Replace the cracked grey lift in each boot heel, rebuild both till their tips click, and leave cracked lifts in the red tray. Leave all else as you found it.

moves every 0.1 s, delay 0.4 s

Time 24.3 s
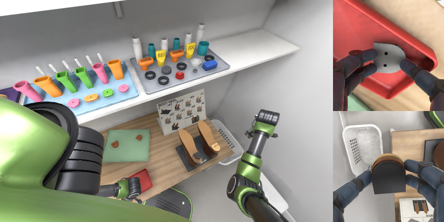C554 R633680337500600500410500457040t500471645i512529646m488529646e574646257 L445741268499596528439521423030t500524645i512477647m488477647e389631254 E522554

hold
Lt500483494i500514495m500514495
L500498499t500491497i500506497m500506497
Lt500504499i500495499m500495499
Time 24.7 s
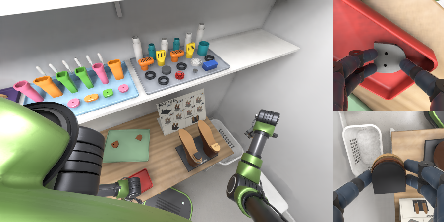C554 R633680337500600500410500457040t500471645i512529646m488529646e574646257 L445741267499596528439521423030t500524645i512477647m488477647e388631256 E522554

L500495499t500511500i500489500m500489500
L500486500500498499500t500513500i500488500m500488500
L500476502500496499500t500509501i500492500m500492500
L502474504500495498500
L504481506500494498500m500499500
L504489508500493498500
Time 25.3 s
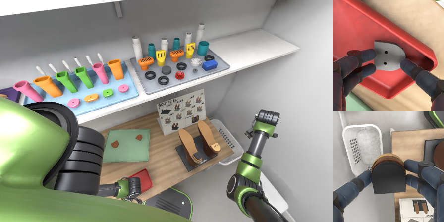C554 R633680337500600500410500457040t500471645i512529646m488529646e574646257 L445740267499596528439521423037t500527645i512473646m488473646e388631255 E522554

L504495510500493499500t500499500
L505497512500493499500
L504498513500493499500
L504498513500492498500
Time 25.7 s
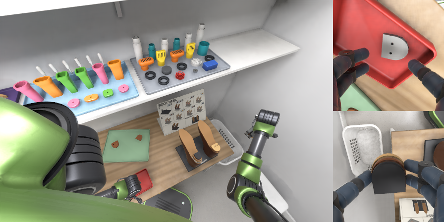C554 R633679336500600500410500457040t500471645i512529646m488529646e574646257 L446733269499596527444522420054t500536646i512466646m488466646e394628232 E522554

L504498512500492498500
L504498511500493498500
Rt500514497i500487497m500487497 L505497511500493498500
L505497511500493498500
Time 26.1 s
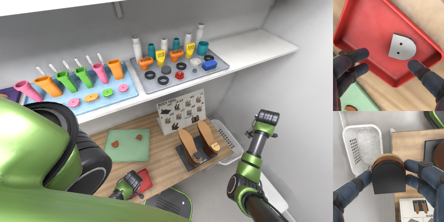C554 R633680337500600500410500457040t500471645i512529646m488529646e574646258 L447732273499596526450522416053t500536646i512465646m488465646e412630213 E522554

L506498511499493498500
L517499521499487496500
L534502536498477494500
L548503550498469492500
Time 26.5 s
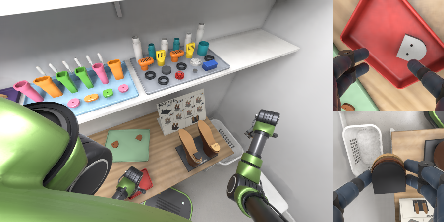C554 R633680337500600500410500457040t500471645i512529646m488529646e574646258 L449731276499597526458523412053t500536646i512465646m488465646e424632209 E522554

L557505558497463491500
L557505561497460490500
L554505563496457489500
L543505562496455489500
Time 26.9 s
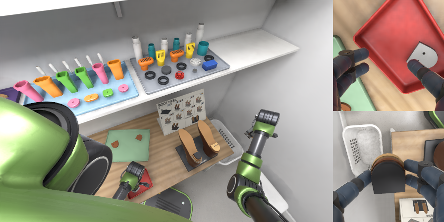C554 R633680337500600500410500457040t500471645i512528646m488528646e574646258 L454731283499597525472524407053t500536646i512465646m488465646e429637213 E522554

L528504560496453489500
L512503555497453490500
L498503551497452491500
L487502546497452492500
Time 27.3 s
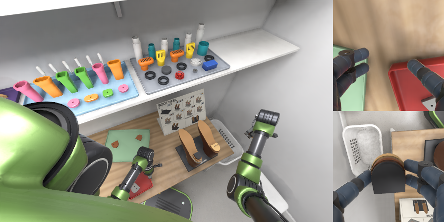C554 R633680337500600500410500457040t500471645i512528646m488528646e574646257 L472733302498598522515522404053t500536646i512465646m488465646e436648232 E522554

L478501542497452492500
L471499537497453493500
L466499534497453493500
L463498530497453494500
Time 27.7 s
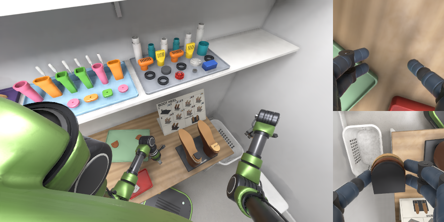C554 R633680336500600500410500457040t500471645i512528646m488528646e574646257 L479734320499599516564513424053t500536646i512465646m488465646e445653244 E522554

L462498528497452495500
L462498525497452496500
L462499524497452497500
L463499524497452497500
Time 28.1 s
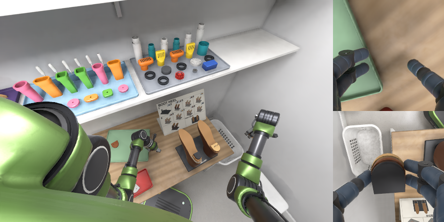C554 R633680336500600500410500457040t500471645i512528646m488528646e574646257 L471735333500599511595504468053t500536646i512465646m488465646e450654249 E522554

L463500525497452498500
L464500529497452498500
L465501533497453499500
L471501537497457499500
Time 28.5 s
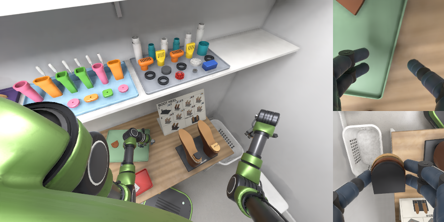C554 R633680336500600500410500457040t500471645i512528646m488528646e574646257 L459734342500600507598499521053t500536646i512465646m488465646e452655252 E522554

L480501539498464500500
L488500532499474500500
L495499520
L498499508
